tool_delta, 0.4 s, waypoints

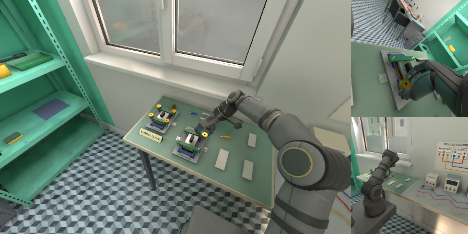R 137 531 409, 0 100 1, -100 0 -8, 31, tips 13 17 105, 18 61 105, 3 61 105. Base. Head 26 45. Camera 593, 0 71 70, 100 0 0

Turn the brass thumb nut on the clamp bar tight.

R501500502500501447501t500500500i500500500m500500500 E499500
